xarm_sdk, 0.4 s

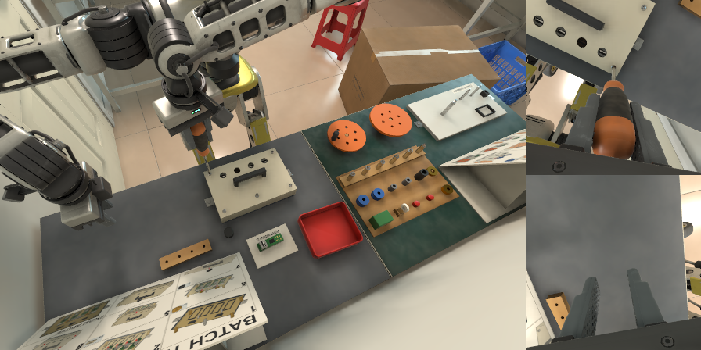R 291 -391 913, 0 0 -100, -100 9 0, 30. L 265 -155 1003, -1 0 -100, 15 -99 0, 29. Base. Camera 606 -212 1451, -40 26 -88, 48 88 5
right.set_servo_cartesian([291.5, -391.0, 912.6, 179.8, 0.2, -95.1])
right.set_gripper_position(231)
left.set_servo_cartesian([264.8, -154.9, 1003.5, -179.8, 0.8, 8.4])
left.set_gripper_position(222)
base.move(0.0, 0.0, 0.0)

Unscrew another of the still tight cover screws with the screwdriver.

right.set_servo_cartesian([291.5, -391.2, 912.2, 179.8, 0.2, -95.1])
left.set_servo_cartesian([265.3, -155.7, 1006.0, -180.0, 0.4, 44.5])
left.set_gripper_position(10)
base.move(-0.1, 0.0, 0.0)
